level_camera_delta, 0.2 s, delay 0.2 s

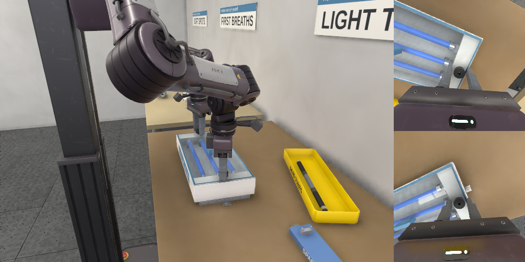R 62 397 670, 0 100 0, -12 0 -99, 36. L -2 398 994, 0 100 0, -46 0 89, 35. Base. Camera 483, -1 38 93, 100 3 0

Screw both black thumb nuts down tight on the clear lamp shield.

R500501501500500500464 L500500500500501500465 B500500500
